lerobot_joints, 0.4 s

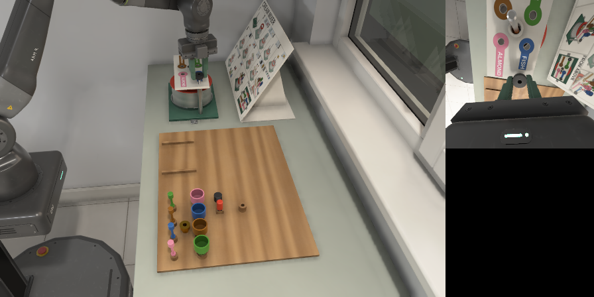R joints -35 47 61 0 72 -70, 599 292 163, 0 0 -100, 97 25 0, 28. Torso joints 458. Base. Camera 541 -761 773, 10 74 -66, 99 -12 0
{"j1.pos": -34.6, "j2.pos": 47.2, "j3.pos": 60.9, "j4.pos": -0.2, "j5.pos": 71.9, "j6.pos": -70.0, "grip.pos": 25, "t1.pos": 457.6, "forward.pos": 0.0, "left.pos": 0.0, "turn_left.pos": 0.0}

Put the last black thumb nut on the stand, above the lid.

{"j1.pos": -34.6, "j2.pos": 48.1, "j3.pos": 61.7, "j4.pos": -0.3, "j5.pos": 70.1, "j6.pos": -70.0, "grip.pos": 17, "t1.pos": 457.6, "forward.pos": -0.1, "left.pos": 0.0, "turn_left.pos": 0.0}
